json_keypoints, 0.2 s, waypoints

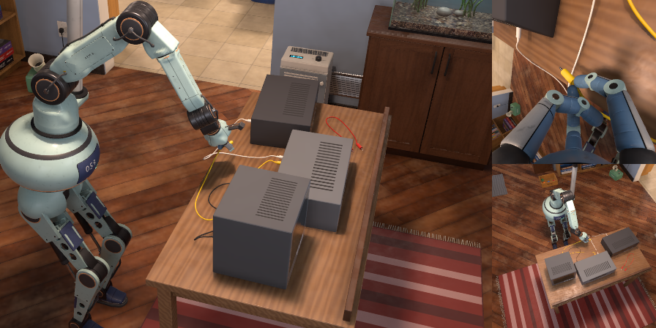R 492 204 90, 15 61 -78, -14 -77 -63, 14, tips 0 28 100, 10 3 143, -7 2 142. Base. Camera 1053 -1515 1307, -22 78 -58, 95 30 3
{"arm": {"points": [474.4, 131.3, 183.7, 494.5, 217.6, 101.0, 489.5, 191.3, 79.4], "thumb": [0.0, 28.2, 99.7], "index": [9.9, 3.1, 143.1], "middle": [-6.6, 2.5, 142.5]}, "base": [0.0, 0.0, 0.000]}

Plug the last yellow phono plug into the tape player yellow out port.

{"arm": {"points": [458.6, 171.2, 211.8, 488.8, 241.2, 118.6, 483.9, 225.5, 107.3], "thumb": [0.0, 28.2, 100.3], "index": [1.0, 3.1, 138.7], "middle": [4.0, -0.2, 136.6]}, "base": [0.0, 0.1, 0.000]}
